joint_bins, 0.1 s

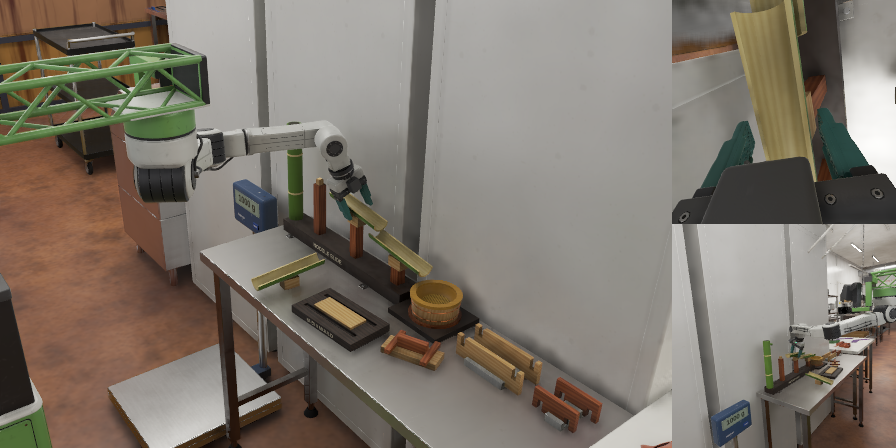R joints -57 78 86 79 -73 -69 71, 940 122 196, 37 -7 -93, -93 4 -38, 66. Torso joints 506. Camera -197 -1295 1048, 54 72 -45, 80 -60 1

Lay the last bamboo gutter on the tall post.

125 131 127 133 126 125 123 179 128
